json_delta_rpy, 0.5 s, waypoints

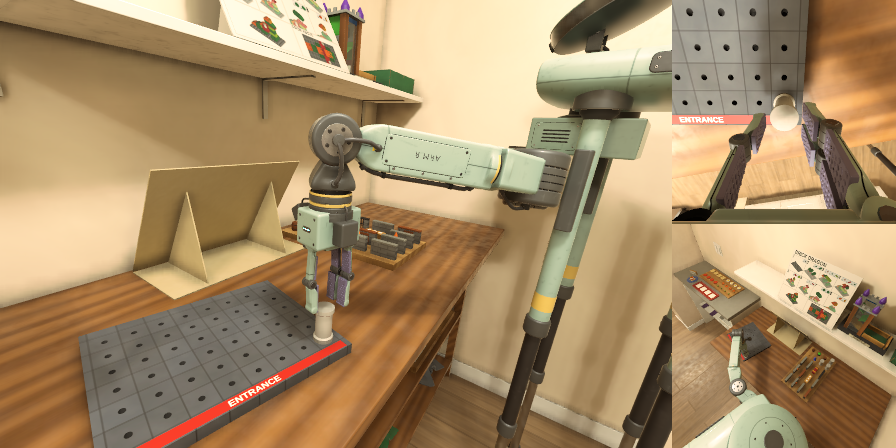R 315 658 99, 0 0 -100, -5 -100 0, 41. Base. Camera -10 969 355, 68 -68 -28, -69 -72 6

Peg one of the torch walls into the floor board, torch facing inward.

{"arm": {"position": {"x": 75.7, "y": -66.8, "z": 31.7}, "rotation": {"roll": 0.2, "pitch": 0.0, "yaw": 2.9}, "grip": 0.22}, "base": {"forward": -0.2, "left": 0.0, "turn_left": 0.0}}
